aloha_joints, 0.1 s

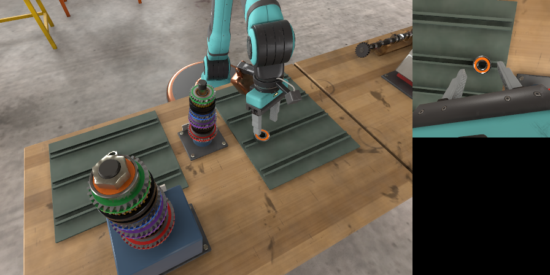R joints 14 2 100 9 66 141, 707 -125 75, 22 9 -97, 38 -92 1, 63. Camera 1014 -424 559, -54 21 -82, 34 94 1
[0.238, 0.034, 1.751, 0.151, 1.157, 2.465, 0.57]

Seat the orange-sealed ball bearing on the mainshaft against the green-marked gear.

[0.239, 0.039, 1.774, 0.156, 1.133, 2.459, 0.57]
